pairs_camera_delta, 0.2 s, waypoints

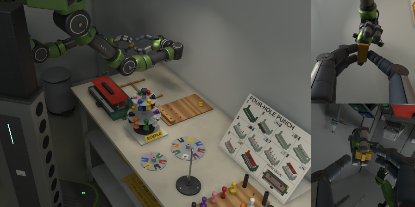R -103 -332 2100, -98 6 21, -5 87 -49, 47, tips 0 -33 146, 12 32 146, -12 32 147. L -139 -335 2104, 96 1 -28, 19 72 67, 15, tips 0 15 145, 12 -16 146, -12 -17 146. Base. Camera 2038, 2 -81 -58

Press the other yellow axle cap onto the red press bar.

R: position x=+40 y=+12 z=-3 rotation rx=-3.1 ry=+3.6 rz=-0.4 grip=+1 thumb thumb_x=+0 thumb_y=+0 thumb_z=+0 index index_x=+0 index_y=+0 index_z=+0 middle middle_x=+0 middle_y=+0 middle_z=+0 | L: position x=+0 y=+0 z=+0 grip=-15 thumb thumb_x=+0 thumb_y=-7 thumb_z=-3 index index_x=+0 index_y=+8 index_z=-3 middle middle_x=+0 middle_y=+6 middle_z=-2 | base forward=+0 left=+0 turn_left=+0.0
